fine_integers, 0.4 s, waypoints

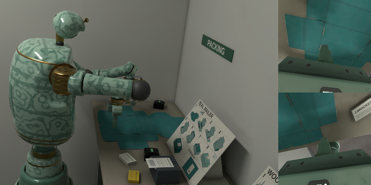R 346 -79 109, -2 0 -100, -15 -99 0, 0. L 510 235 106, 0 0 -100, -13 -99 0, 0. Base. Camera -111 -1577 869, 34 88 -34, 94 -32 10
34581,-7945,10883,-31309,2379,246,0,51004,23453,10622,31307,-2087,-67,0,0,0,0

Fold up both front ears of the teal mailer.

37456,-6562,7407,-31223,2371,254,0,49379,26127,7149,31320,-2097,-64,0,4,19,-4
